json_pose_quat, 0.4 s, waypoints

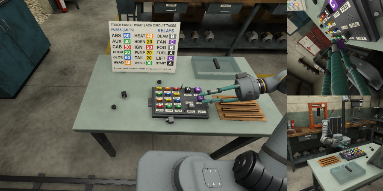R 399 -103 125, 5 90 -44, 10 -44 -89, 32. Base. Head 2 54. Camera 13 170 646, 59 2 -81, 3 -100 0
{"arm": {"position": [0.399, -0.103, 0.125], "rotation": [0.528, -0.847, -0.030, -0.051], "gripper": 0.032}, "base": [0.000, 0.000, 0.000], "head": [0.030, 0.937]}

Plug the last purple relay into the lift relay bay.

{"arm": {"position": [0.393, -0.127, 0.086], "rotation": [0.588, -0.809, 0.003, 0.000], "gripper": 0.023}, "head": [0.028, 0.936]}
